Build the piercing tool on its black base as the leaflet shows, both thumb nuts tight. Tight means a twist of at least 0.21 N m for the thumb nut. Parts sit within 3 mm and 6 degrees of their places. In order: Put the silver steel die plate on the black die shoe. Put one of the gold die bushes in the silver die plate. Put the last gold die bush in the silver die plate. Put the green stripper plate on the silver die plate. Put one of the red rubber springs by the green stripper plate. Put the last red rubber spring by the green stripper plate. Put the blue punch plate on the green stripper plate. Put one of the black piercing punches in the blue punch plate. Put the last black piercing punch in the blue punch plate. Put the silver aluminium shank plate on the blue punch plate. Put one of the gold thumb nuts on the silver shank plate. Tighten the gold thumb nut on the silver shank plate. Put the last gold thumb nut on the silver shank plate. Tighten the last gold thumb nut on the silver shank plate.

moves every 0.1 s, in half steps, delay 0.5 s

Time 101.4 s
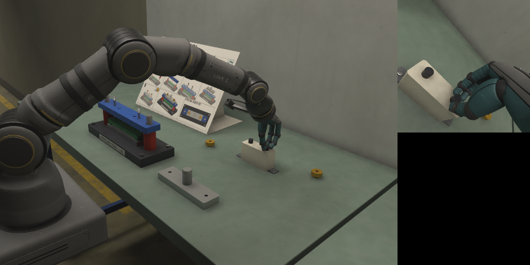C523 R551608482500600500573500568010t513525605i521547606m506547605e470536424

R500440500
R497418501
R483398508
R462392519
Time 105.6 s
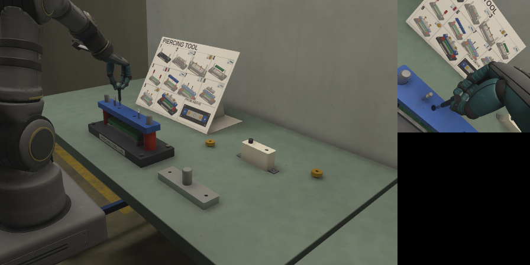C523 R440580523500600501573499568007t513527604i520547606m505545605e423511427

R494504501
R494504501
R497504501
R500506500
R503508499
R503512499
R503516499
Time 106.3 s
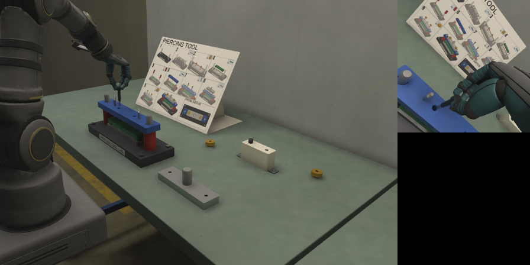C523 R439580523500600501573499568007t513527604i520547606m505545605e423511427

R501522498
R501528498
R501530498
R501532498
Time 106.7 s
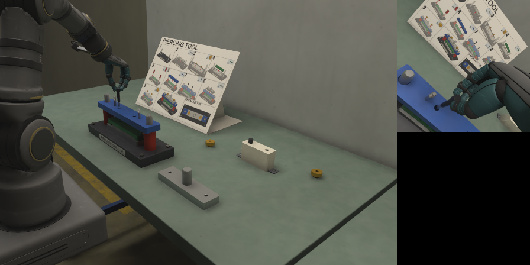C523 R439581523500600501573499568007t513527604i520547606m505545605e423511428

R503532499
R501534498
R503532499
R503528499
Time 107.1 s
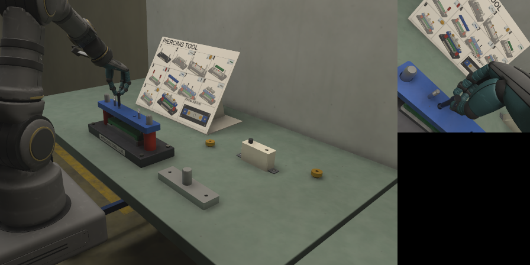C523 R439585523500600501573500568007t513527604i520547606m505545605e423512429

R503522499
R503518499
hold
hold
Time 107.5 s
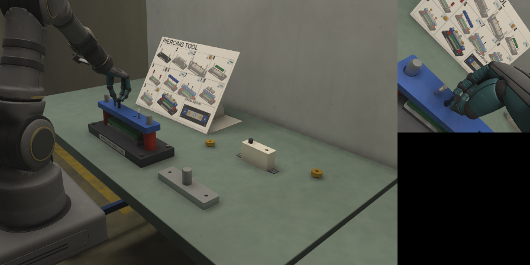C523 R439590523500600501573499568007t513527604i520547606m505545605e423512430

hold
hold
R501498498500502500500t500503499i500498499m500499499
Rt500499500i500499500m500499500
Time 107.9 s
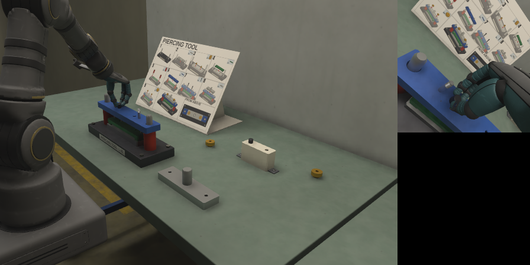C523 R439594523500600501573500568007t513527604i520547606m505545605e424513432

Ri500501500m500501500
R503496499t500499500i500502500m500502500
R503484499t500498500i500503500m500503500
R506470499t500497500i500503500m500503500
R520454494t500492500i500510500m500511500
R541450487500498500500t500492500i500511500m500513500
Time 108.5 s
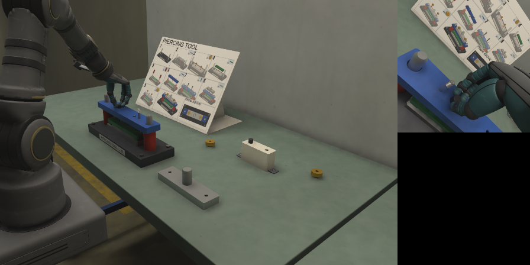C523 R439594523500600501574499567009t513525605i520548606m505545605e424513432

R575456478t500495500
R603470469t500499500
R625486461
R636500459
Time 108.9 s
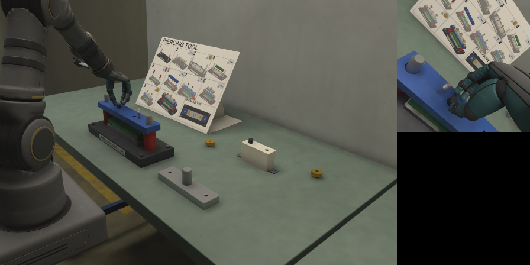C523 R439592523500600501574499567014t513523605i520551606m505549605e424513432

R638510458
R638514458
R638518458
R638520458
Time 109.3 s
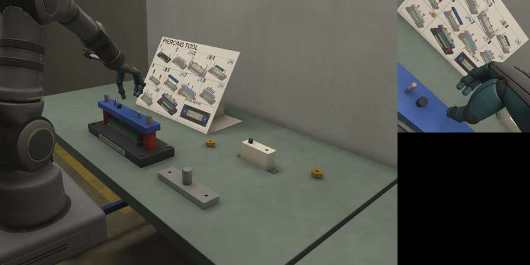C523 R451585520500600501573499568031t512517605i520561606m505561605e424511427

R638522458
R637524457
R636522459
R637522457
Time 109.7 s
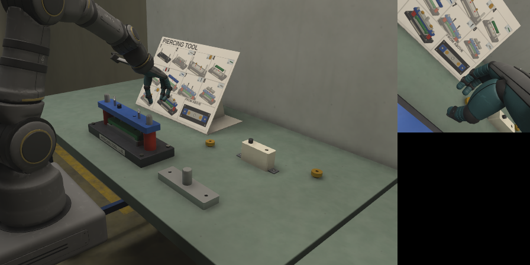C523 R472587513500600501573500568031t513517605i520561606m505561605e428511425

R638524458e580534500
R636524459e585540496
R631522458500502500500
R625520461
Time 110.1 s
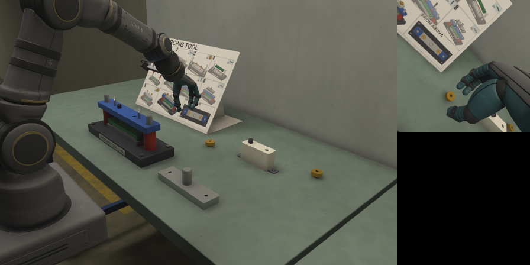C523 R494590507500600501573500568031t513517605i520561606m505561605e436513426

R610518466
R595516471
R575512478
R558510482
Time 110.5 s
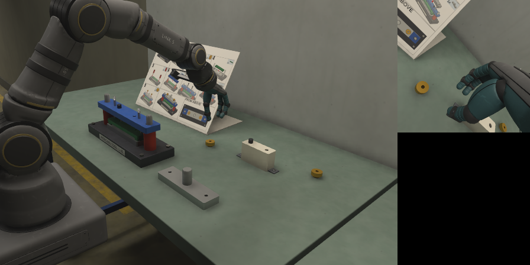C523 R516594500500600500573500568031t513517605i520561606m505561605e448518427

R536506487
R519504493
hold
hold
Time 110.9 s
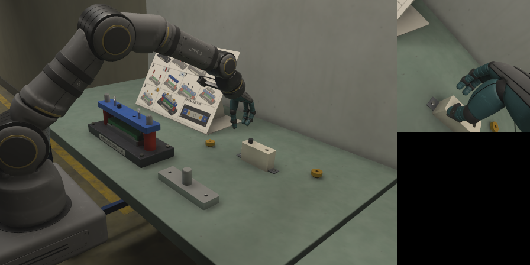C523 R534597495499600500574500567031t513517605i520561606m505561605e460525426

hold
hold
hold
R497500501
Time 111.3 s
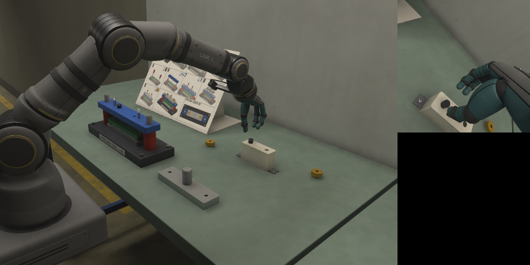C523 R540598493500600500574500567031t513517605i520561606m505561605e464529426

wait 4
R504510500
R509522501498498499500
R509536501
R507542500
